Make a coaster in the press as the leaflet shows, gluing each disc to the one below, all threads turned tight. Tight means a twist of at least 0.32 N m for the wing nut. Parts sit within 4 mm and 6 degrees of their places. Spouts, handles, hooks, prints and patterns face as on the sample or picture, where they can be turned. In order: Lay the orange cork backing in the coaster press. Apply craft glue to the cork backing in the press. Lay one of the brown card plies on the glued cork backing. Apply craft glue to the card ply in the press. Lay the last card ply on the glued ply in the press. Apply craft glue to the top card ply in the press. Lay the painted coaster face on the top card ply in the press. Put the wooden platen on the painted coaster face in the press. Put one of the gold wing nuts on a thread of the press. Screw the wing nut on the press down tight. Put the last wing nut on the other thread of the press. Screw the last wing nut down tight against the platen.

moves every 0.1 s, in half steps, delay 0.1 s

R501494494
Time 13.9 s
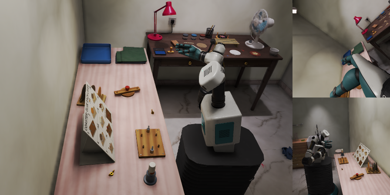C538 R562662581400501501501510599096t515488623i521606624m504606625r487607622l472604602e638704611

hold
Ri501500500r500489501l500498501
Ri502500500m501500500r500458494l502476507
Rm502500500r502436467l506446496
Rm502500500r503447447l507438468
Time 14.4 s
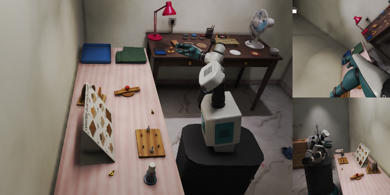C538 R562662581400501501501510599096t515488623i522605624m504606625r487580621l473591607e637704611

Ri501500500r502475452l504460454
Rl502486464
Rr500500493l501500485
Rr500500498l501500497
R499496492l501500498
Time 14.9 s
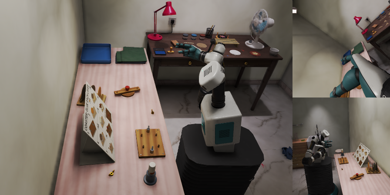C538 R562662581400501501501510599096t515488623i524605624m506606625r490540567l479538564e637704611

R495496490502498496500r500500499
R489498483503492492500l500500498
R482498476505486488500l500500498
R475500470508480483500
R467502463510474479500
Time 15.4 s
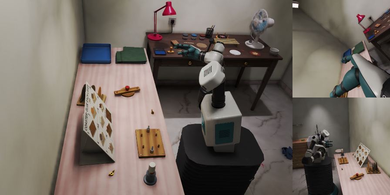C538 R560663578400507495495508600096t515488623i524605624m506606625r490540566l479538561e638703610

R466504455510470475500l500501499
R460504446510462475500
R461502442510458473500
R459500436510452475500
R458496432508448477500
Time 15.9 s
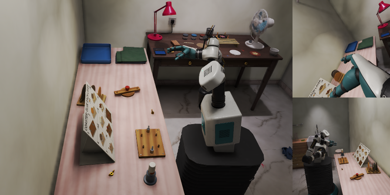C538 R551666566410529468467503594096t515488623i524605624m506606625r490540566l478539560e636699610

R460490428506444480500
R460480428503442484500
R462470432501442492500
R459458440496444498500
R454448450492448505500
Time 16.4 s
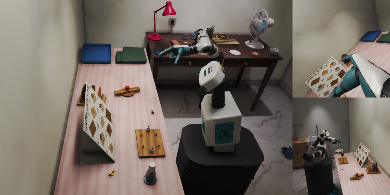C538 R543663548438541433429506570096t515488623i524605624m506606625r490540566l478539560e634690609

R447436463485454513500
R438428479480462520500
R424424499474472524500
R412428519466486525500
R407438534460498525500
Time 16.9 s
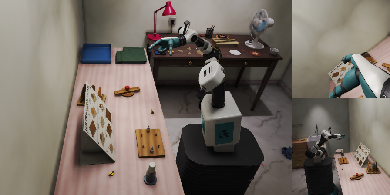C538 R528647542460524412410504542096t515488623i524605624m506606625r490540566l478539560e626683609

R404450548456506524500
R405460560454514522500
R403472574454518520500
R409484582456524516500
R414496591461528515500
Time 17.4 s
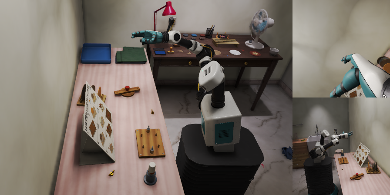C538 R504637556452484414412504548096t515488623i524605624m506606625r490540566l478539560e614682611

R422506596465530513500
R427518600467532513500
R435526603469534509500
R445532600473534508500
R456536595477534506500
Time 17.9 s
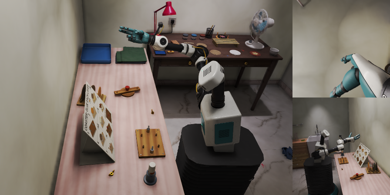C538 R484640581436457437426513566096t515488623i524605624m506606625r490540566l478539560e605685612

R465540585480532504500
R473538578484528505500
R482534569486526503500
R487532557490522501500
R492526545492520501500
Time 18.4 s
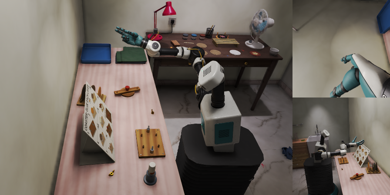C538 R476649602425447461443521580096t515488623i524605624m506606625r490540566l478539560e600688613

R497520534494514501500
R500510522496510500500
R501504510
R502498500500502500500
hold
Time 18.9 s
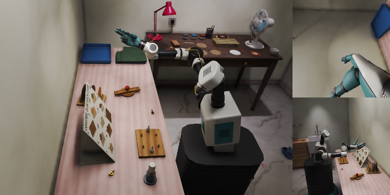C538 R474654610422445470451524584096t515488623i524605624m506606625r490540566l478539560e599690613

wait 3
R504494496
R506492495
hold
R506494495
hold
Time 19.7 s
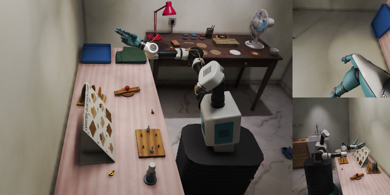C538 R474653609422445470451524584096t515488623i524605624m506606625r490540566l478539560e599690613

hold
hold
R502496498498500500500
R504496498494500501500
R506498499486498505500
R508500501477496508500
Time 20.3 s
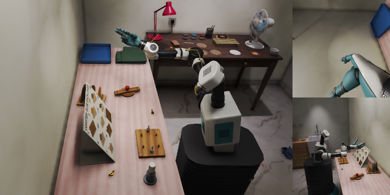C538 R475653609422444471451525583096t515488623i524605624m506606625r490540566l478539560e599690613

R510502503467494511500
R514506505457492514500
R515510507448490518500
R515514509440490519500
R517520510434490522500
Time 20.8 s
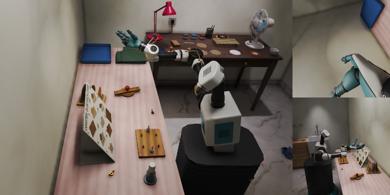C538 R477654611429431485443544570096t515488623i524605624m506606625r490540566l478539560e599692614

R517526510428490524500
R519532512424490526500
R519538512420490525500
R521546510417492527500
R522552506415494529500
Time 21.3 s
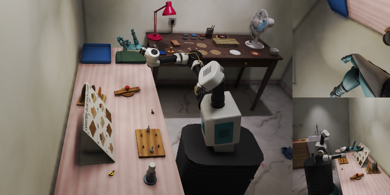C538 R481662616443423527428563530096t515488623i524605624m506606625r490540566l478539560e599697615

R520556502415494529500
R520558498417496527500
R521560494419498527500
R519560490424502526500
R517558487428502524500
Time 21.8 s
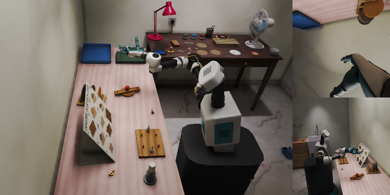C538 R486677619455447572415551484096t515488623i524605624m506606625r490540566l478539560e599703616

R517552485436504521500
R517548483442504519500
R515544483448506518500
R513538483455504514500
R511528485465504511500
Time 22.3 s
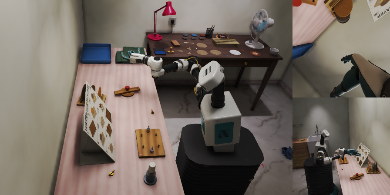C538 R490693617463486592408522467096t515488623i524605624m506606625r490540566l478539560e599706616

R509520487473504508500
R507512491481504506500
R505506492490502503500
hold
hold
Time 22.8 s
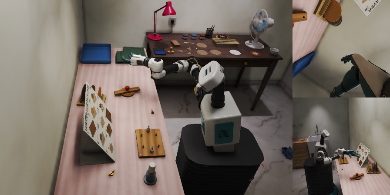C538 R492699615466504594406508466096t515488623i524605624m506606625r490540566l478539560e599708616

R502496498
hold
R502494498
R504484498e502492500
R504468496e508466499
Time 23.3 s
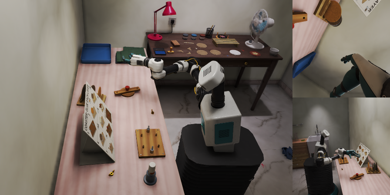C538 R492699615466505594406508466096t515488623i524605624m506606625r490540566l478539560e599708616

R506452497500500502500e512436497
R506442497e514412495
R504436498e515400493
R502448498e511410493
R500460498500500500500e508424495
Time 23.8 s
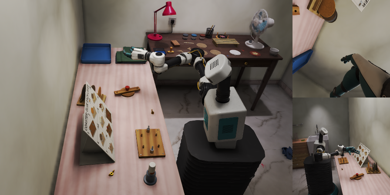C538 R493687615466504594406507466096t515488623i524605624m506606625r490540566l478539560e601691615

R500460498e506426495
R500454498e507420493
R500452498e505418490
R498458498500500498500e503420492
R498472498e499436494
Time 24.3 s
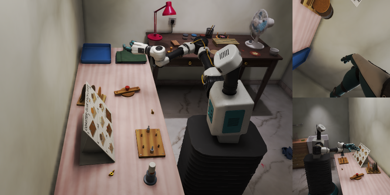C538 R493677615466504594406507466096t515488623i524605624m506606625r490540566l478539560e603670613

R498488498
R498498498
hold
R500494498500500500500
hold
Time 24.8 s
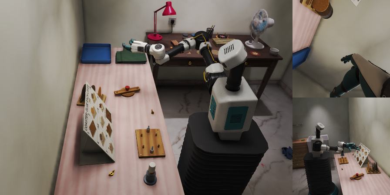C538 R492676616466504594406508466096t515488623i524605624m506606625r490540566l478539560e602661612

Rt500501500i500499500m500499500
R506494503498500500500t500512501i500485501m500488500
R509496511494502501500i500485501
R516502527486504503500t500514501i500487500m500488500
R520506546477508506500t500511500i500489500m500488500
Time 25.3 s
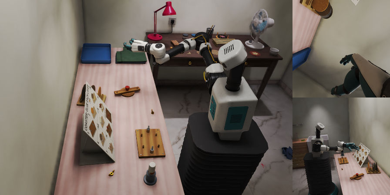C538 R493676617467507594406507467080t515499624i524592625m506596625r490540566l478539560e603662613

R521512556471506508500t500512500i500488500m500488500
R515518554467506507500t500513500i500488500m500488500
R507524541467502509500t500512500i500488500m500488500
R497524532469500509500t500511500i500488500m500488500
R486528519469496509500t500509500i500488500m500488500e460638480
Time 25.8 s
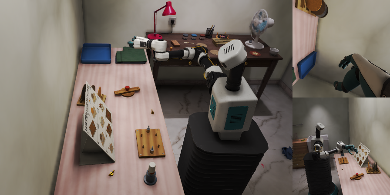C538 R496682630470529591405494470045t515516624i524575625m506578625r490540566l478539560e607686616

R475528510469494511500t500509500i500488500m500488500e458602476
R466530503467494511500t500510500i500495500m500488500
R456530494467494513500t500510500i500495500m500494500
R447532485467492513500t500504500i500498500m500496500
R438532475467492511500t500504500
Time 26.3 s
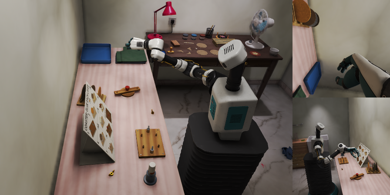C538 R488691631462551577407477470017t515530625i524562626m506562626r490540566l478539560e595713609

R430530468467492511500t500503499i500497499m500497499r500500499
R423528457467492509500t500502500i500500499m500499500
R422528451467494507500i500501500
R423526443469494505500
R423526439472496502500i500501501
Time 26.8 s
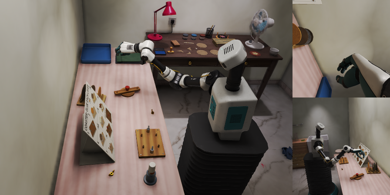C538 R470700622454568557411463473013t515533624i524561625m506561626r490540566l478539560e573727592

R425526437472496498500
R430528432472498496500i500499500
R434530428475500492500
R438532426477502490500
R440536425479504486500
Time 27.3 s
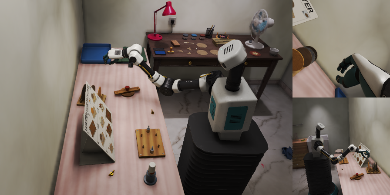C538 R452709605457581539410461481013t515532625i524561626m506561626r490540566l478539560e555727573

R447540421479506482500
R453546418482508478500
R463548421484510477500
R470554423488512473500
R480554428490514471500
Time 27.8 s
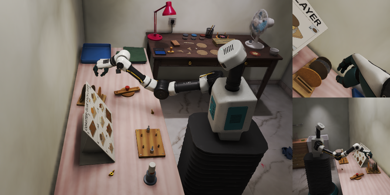C538 R441722586474593528403475492013t515532625i524561626m506561626r490540566l478539560e543721554

R491554437494516471500
R498546450496516476500
R503532466500512482500
R504516480501506488500
R503504490
